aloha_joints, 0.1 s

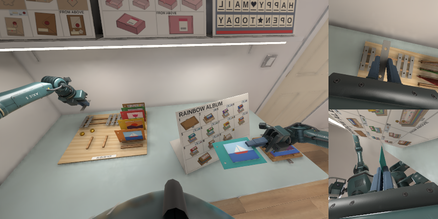R joints 85 67 -121 72 -4 92 -35, 393 -320 168, -20 96 -18, 3 -18 -98, 4. L joints 85 60 -91 61 -95 55 13, 618 522 164, 48 7 -87, 18 -98 3, 18. Torso joints 439. Base. Head 4 39. Camera 115 7 558, 78 5 -63, 7 -100 0
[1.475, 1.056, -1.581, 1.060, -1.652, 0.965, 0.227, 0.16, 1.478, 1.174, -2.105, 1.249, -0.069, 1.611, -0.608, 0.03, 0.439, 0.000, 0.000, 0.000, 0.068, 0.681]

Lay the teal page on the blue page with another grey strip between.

[1.476, 1.056, -1.582, 1.062, -1.654, 0.966, 0.230, 0.08, 1.477, 1.174, -2.105, 1.247, -0.068, 1.613, -0.609, 0.00, 0.439, 0.001, -0.006, 0.002, 0.068, 0.678]
